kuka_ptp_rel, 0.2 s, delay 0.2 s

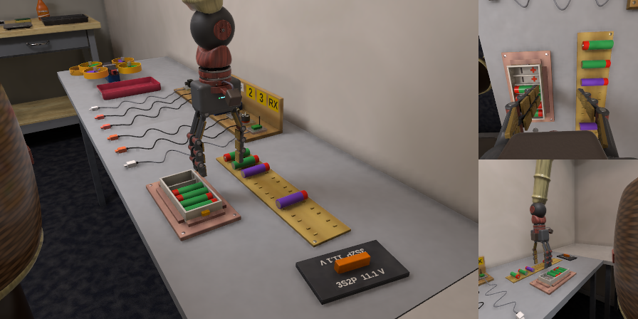R joints 12 38 39 87 -1 16 -88, 541 -106 76, -1 -1 -100, 98 -21 -1, 83. Torso joints 404. Camera 96 -689 463, 58 67 -47, 75 -66 -3

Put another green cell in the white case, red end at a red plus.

PTP_REL {A1 -1.79, A2 3.83, A3 -2.51, A4 -5.17, A5 0.06, A6 3.85, A7 2.00}
GRIP(83.3)
